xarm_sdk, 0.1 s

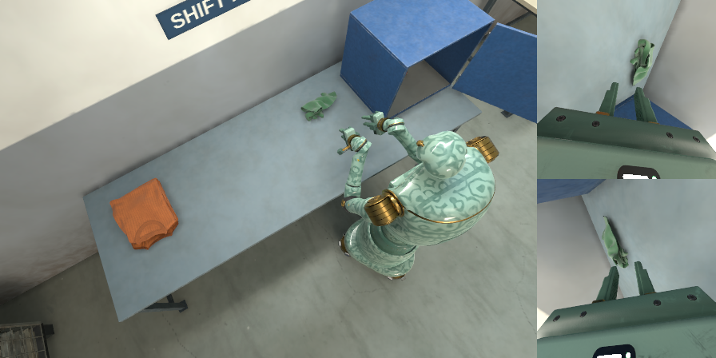R 534 -81 171, 78 13 -61, -62 1 -79, 29. L 535 61 166, 77 -12 -62, 63 0 78, 29. Base. Camera -66 676 1547, 39 -10 -92, -48 -87 -11
right.set_servo_cartesian([534.2, -81.4, 171.2, -127.8, 4.9, -84.5])
right.set_gripper_position(224)
left.set_servo_cartesian([535.1, 60.6, 166.0, 128.6, 4.4, 84.9])
left.set_gripper_position(223)
base.move(0.0, 0.0, 0.0)

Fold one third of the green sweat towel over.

right.set_servo_cartesian([535.0, -81.3, 170.7, -128.0, 4.9, -84.6])
left.set_servo_cartesian([535.9, 60.6, 165.5, 128.7, 4.4, 84.9])
base.move(23.8, 13.8, 0.0)
